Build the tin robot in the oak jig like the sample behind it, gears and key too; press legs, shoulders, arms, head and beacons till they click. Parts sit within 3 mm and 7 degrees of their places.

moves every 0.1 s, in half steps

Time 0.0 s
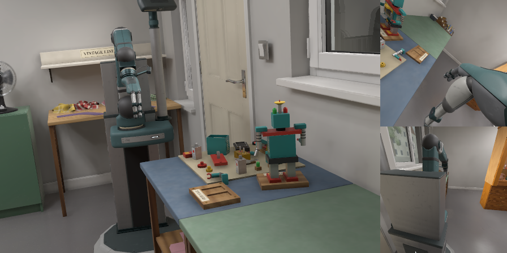C512 R446571657500600500517500401096t515488623i521606624m504606625e422502770

hold
R500494500
R500482500e500482500
R500466500e500464500
R500454500e500456500
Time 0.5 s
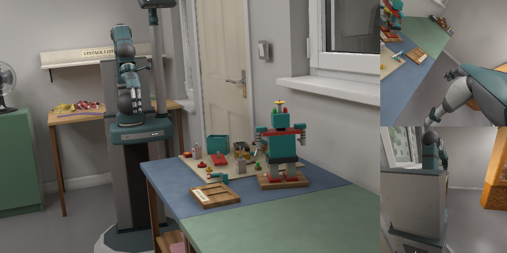C512 R446566657500600500517500401096t515488623i521606624m504606625e422498770

R500452500e499458501
R500454500e499458501
R500456500e500458500
R500458500e500458500
R500462500e500458500
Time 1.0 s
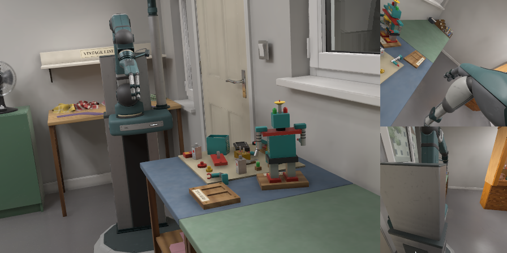C512 R446553657500600500517500401096t515488623i521606624m504606625e422486771

R500474500e500460497
hold
hold
hold
hold
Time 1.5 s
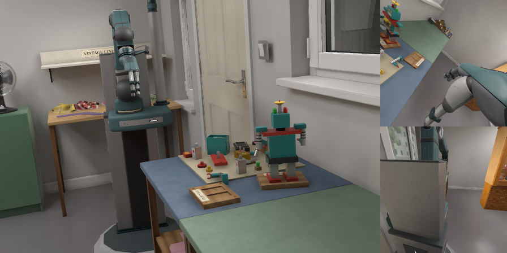C512 R446551657500600500517500401096t515488623i521606624m504606625e422481770

hold
R467498497500504503500
R433500493500510506500
R409500493500512506500
R398500494500514506500
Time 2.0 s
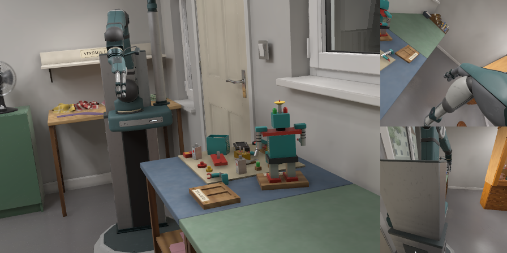C512 R431551656497600500510501401096t515488623i521606624m504606625e421481771

R392500497502514507500
R390502500502514507500
R390502503502514507500
R390502508502514507500
R389500515502514507500
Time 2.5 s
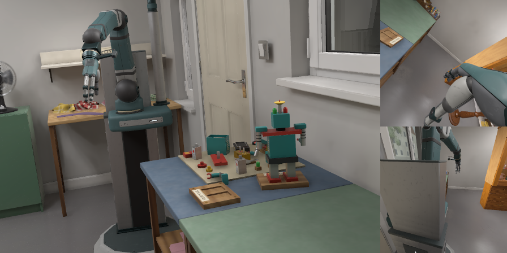C512 R403552657491600503496503400096t515488623i521606624m504606625e419481770

R389500521502514507500
R391502525503514508500
R391502528505514507500
R393502532505514507500
R394502539503514506500
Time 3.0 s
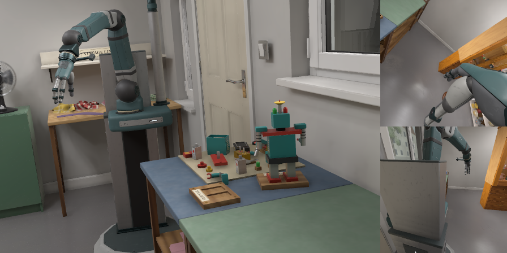C512 R375552664486599508483505402096t515488623i521606624m504606625e416481770

R396500546503514506500
R401500550505514507500
R402500554505514507500
R402500557505514507500
R407500561506514505500
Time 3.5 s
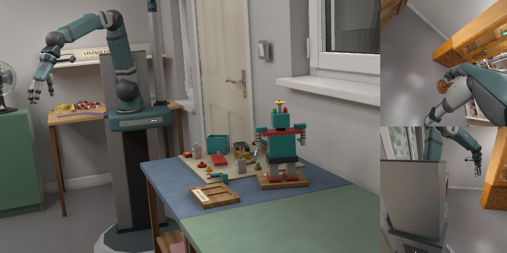C512 R350552678483598513470508405096t515488623i521606624m504606625e414481771

R410502567506514505500
R413500570506514505500
R416500575504514504500
R419500578504514504500
R423500582506514505500
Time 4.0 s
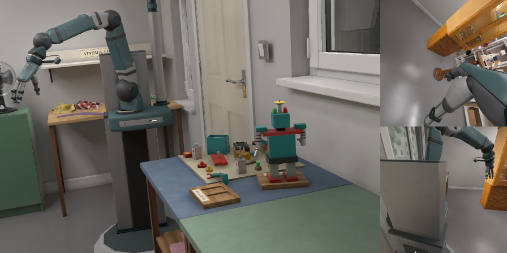C512 R328552697482596520457511411096t515488623i521606624m504606625e411481772

R428500586507514504500
R431500588506514503500
R434500591506514503500
R440500594506514503500
R445500596506514503500
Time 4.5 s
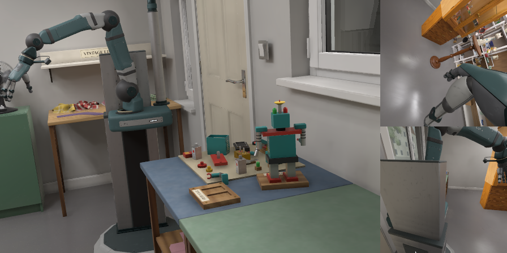C512 R311553720483594528445514418096t515488623i521606624m504606625e409482774

R448500599506514503500
R453500603507514501500
R457500604507514501500
R461502602507512501500
R467502597507512501500
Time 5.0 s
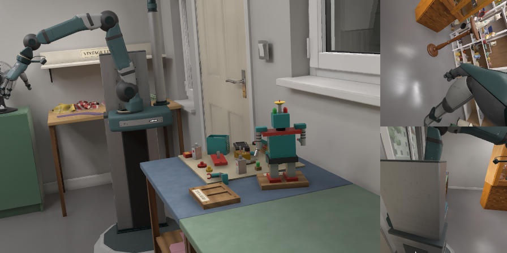C512 R300553746486592536434518427096t515488623i521606624m504606625e407482776

R474500579504510501500
R483500557504508501500
R492500533
hold
R499498504
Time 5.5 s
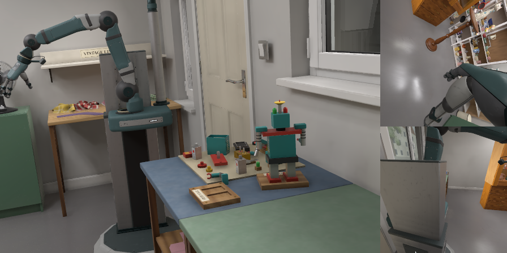C512 R297553756487591538431520430096t515488623i521606624m504606625e406482777

hold
hold
hold
B500500502
B500500507
B500500514
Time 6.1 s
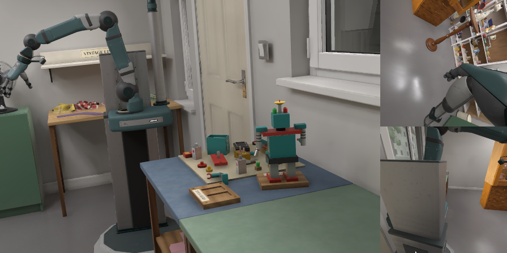C512 R298553756487591538432520430096t515488623i521606624m504606625e407482777

B500500522
B500500530
R501500499 B500500538
B500500544
B500500550
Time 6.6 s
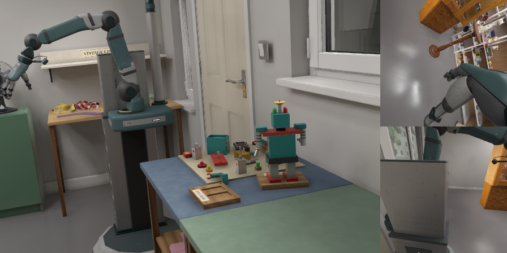C512 R303553741482591536441519422096t515488623i521606624m504606625e409482776

R499500498 B500500556
B500500561
B500500566
R502500499 B500500571
B500500575
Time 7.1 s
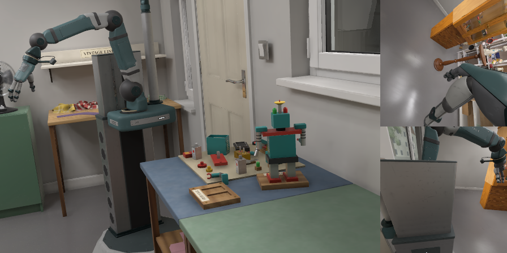C512 R319553716474591531461519410096t515488623i521606624m504606625e413482775

B500500577
B500500580
B500500582
B500500583
B500500583
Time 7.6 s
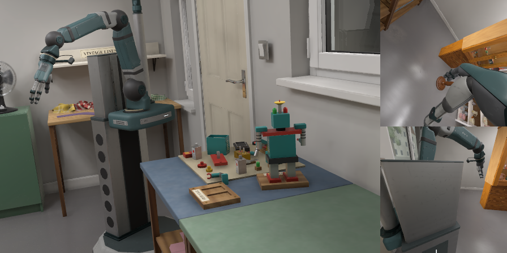C512 R348553690466591522490519402096t515488623i521606624m504606625e420482774

B500500583
B500500582
B500500580
B500500578
B500500575
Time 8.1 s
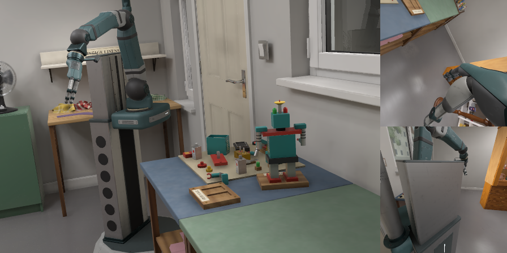C512 R383553674461591510520519404096t515488623i521606624m504606625e426482776

B500500571
B500500566
B500500562
R500500500 B500500557
B500500550
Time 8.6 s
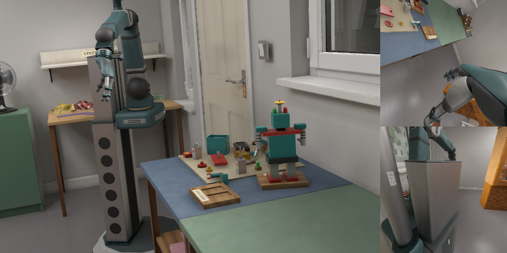C512 R414553669460591500543519412096t515488623i521606624m504606625e431482779

B500500543
R500500500 B500500537
B500500531
B500500523
R500500500 B500500515
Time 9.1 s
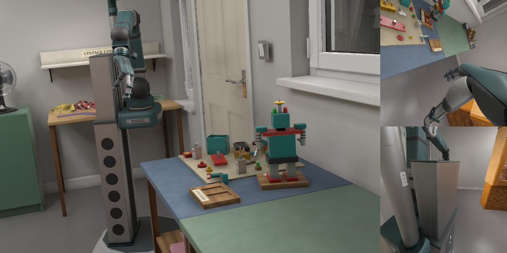C512 R431553670460591495554520418096t515488623i521606624m504606625e433482781

R498500499 B500500507
B499500504
B496500508
B491500516
B487500524
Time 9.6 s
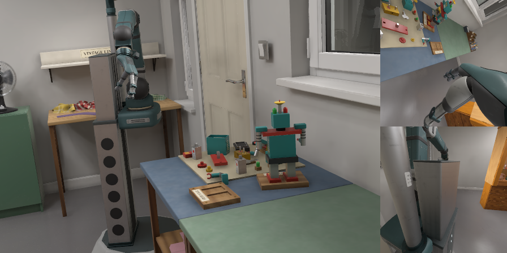C512 R434553670460591494557520420096t515488623i521606624m504606625e431482781

R499500502 B483499532
R502500501 B479499540
B475499547
B472499553
R500500500 B469498559
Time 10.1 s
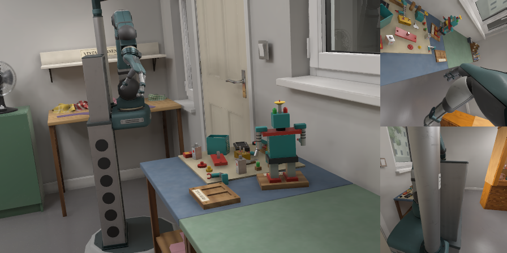C512 R441553674461591487569519430096t515488623i521606624m504606625e421482783

B466498565
B463498569
R500500500 B461497573
B459497577
R503500500 B458497579
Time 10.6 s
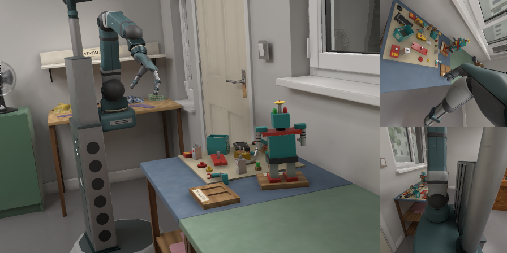C512 R453553683466591477585519452096t515488623i521606624m504606625e404482782

B457497580
B457496582
B457496582
B457496580
B457496578
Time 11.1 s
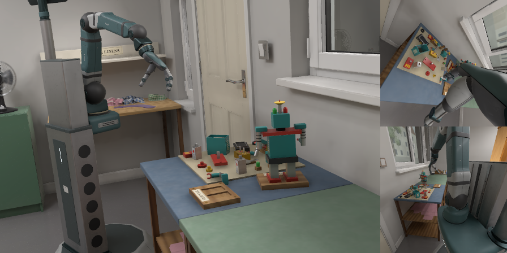C512 R463553696475591468596519480096t515488623i521606624m504606625e385482776

B459497577
B461497573
B463497571
B465497566
R500500500 B467497560
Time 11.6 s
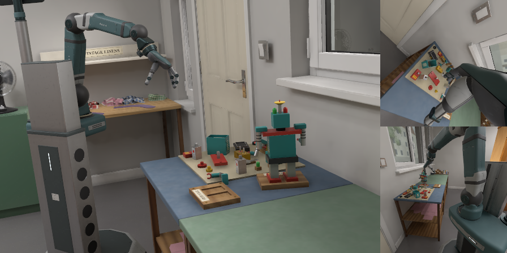C512 R467553710485591463598519508096t515488623i521606624m504606625e371482765

B470498554
B474498547
B478498542
R502500500 B482498535
B485499527
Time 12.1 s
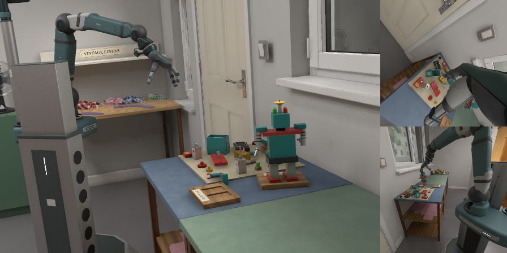C512 R468553719492591460595519525096t515488623i521606624m504606625e363482756

R500500500 B489499519
B494499513
R500500500
hold
hold
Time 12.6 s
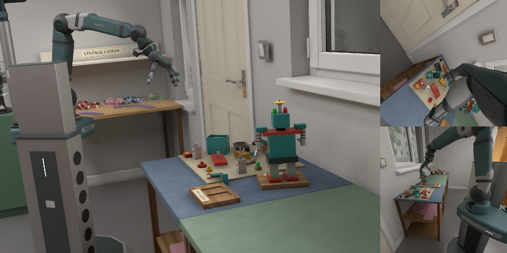C512 R468553720493591460594520529096t515488623i521606624m504606625e362482754

hold
hold
hold
hold
B500500500
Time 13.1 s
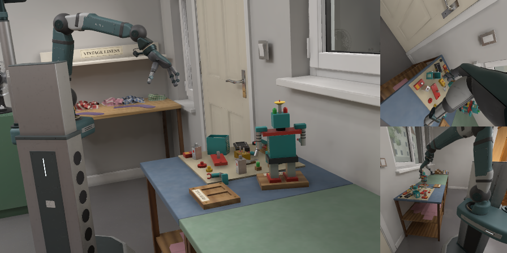C512 R468553721493591460594520529096t515488623i521606624m504606625e362482754

B498500503
B494500513
B488500526
B482499538
R500500500 B477499547
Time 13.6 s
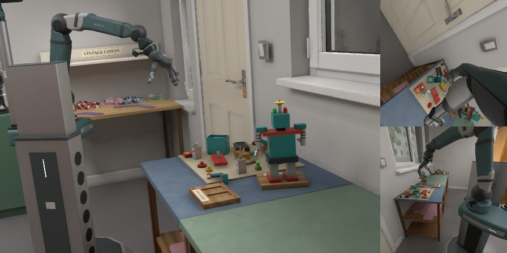C512 R468553727497591460591520537096t515488623i521606624m504606625e360482751

B473499554
B470499560
R499500502 B468498568
B467498572
B467498572
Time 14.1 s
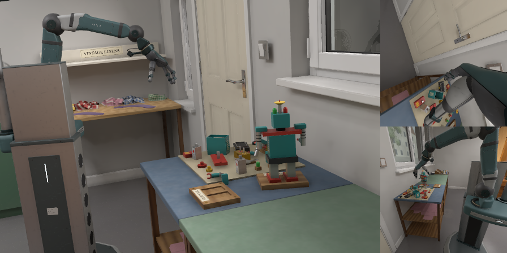C512 R465553742507591460579519558096t515488623i521606624m504606625e354482738

B469498569
B471498564
B475499555
R501500501 B479499546
B484499537
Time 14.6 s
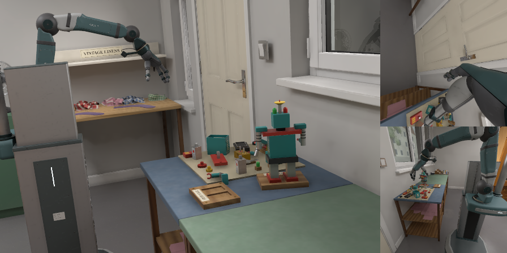C512 R459553755516591463563519575096t515488623i521606624m504606625e352482726

B489500525
R500500500 B495500511
R500500500 B496500504
R500500500 B491500502
B482500502
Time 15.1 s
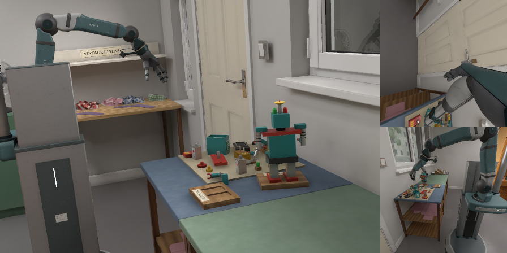C512 R458553756518591463560520578096t515488623i521606624m504606625e353482722

B473500500
B464500497
B457500496
B451500496
B445501496
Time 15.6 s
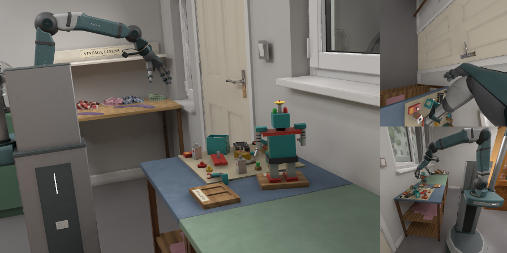C512 R464553737518591463559520578096t515488623i521606624m504606625e358482702

B440501496
B436501498
B432501499
B430501499
B430500500
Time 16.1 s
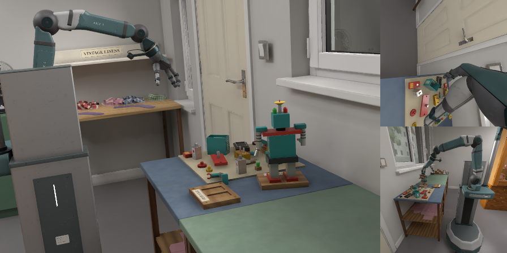C512 R475553702517591463560520577096t515488623i521606624m504606625e369482668

B431500501
B432500500
B435501499
B438501499
B442500501
